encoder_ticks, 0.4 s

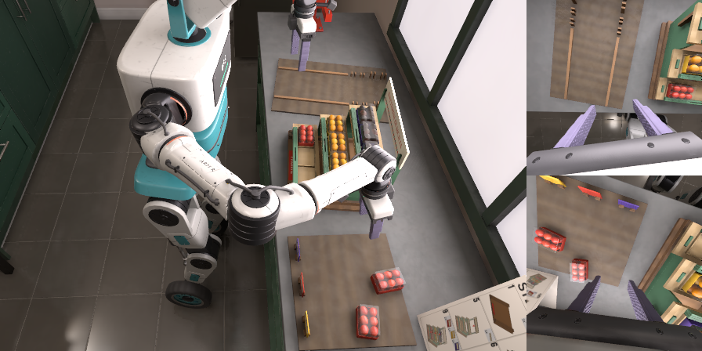R joints 100 42 -105 87 -87 71 26, 570 -232 961, 19 7 -98, -32 95 0, 63. L joints 91 82 -77 127 99 -101 66, 330 350 1029, 0 0 -100, 34 -94 0, 86. Torso joints 396. Base. Camera 331 -782 1816, -5 61 -79, 99 13 4
3182,2530,848,3034,1055,2856,2339,63,3083,2983,1175,3495,3170,895,2796,86,396,0,0,2048

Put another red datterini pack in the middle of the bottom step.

3112,2514,864,2812,1084,2827,2133,63,3083,2983,1175,3495,3170,895,2796,86,396,0,0,2048
